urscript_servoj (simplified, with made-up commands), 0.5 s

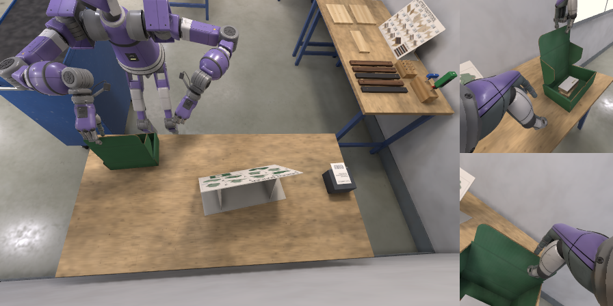R joints 111 31 -75 106 45 -87 70, 585 -51 299, 20 0 -98, 98 2 20, 17, tips 16 24 124, 15 67 125, 7 44 74, -10 40 66. L joints 77 82 -56 119 97 -46 14, 445 231 207, -10 -36 -93, -92 40 -6, 33, tips 15 -14 125, 15 -79 125, 6 -43 74, -10 -40 66. Torso joints 445. Base. Camera 1049 346 1039, -43 12 -89, 12 99 8
right: servoj([1.9424, 0.5473, -1.3153, 1.8583, 0.7804, -1.5196, 1.2143])
right: rq_move(210)
right: set_thumb([0.016, 0.024, 0.124])
right: set_index([0.015, 0.067, 0.125])
right: set_middle([0.007, 0.044, 0.074])
right: set_ring([-0.010, 0.040, 0.066])
left: servoj([1.3490, 1.4374, -0.9853, 2.0819, 1.6860, -0.7980, 0.2381])
left: rq_move(168)
left: set_thumb([0.015, -0.014, 0.125])
left: set_index([0.015, -0.079, 0.125])
left: set_middle([0.006, -0.043, 0.074])
left: set_ring([-0.010, -0.040, 0.066])
set_torso([0.445])
set_base([0.000, 0.000, 0.0000])

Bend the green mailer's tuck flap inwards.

right: servoj([1.9359, 0.5491, -1.3176, 1.8610, 0.7733, -1.5154, 1.2174])
right: rq_move(241)
right: set_thumb([0.015, 0.030, 0.124])
right: set_index([0.015, 0.057, 0.125])
right: set_middle([0.006, 0.044, 0.074])
right: set_ring([-0.010, 0.040, 0.065])
left: rq_move(169)
left: set_thumb([0.015, -0.013, 0.125])
left: set_index([0.015, -0.080, 0.125])
left: set_middle([0.006, -0.043, 0.073])
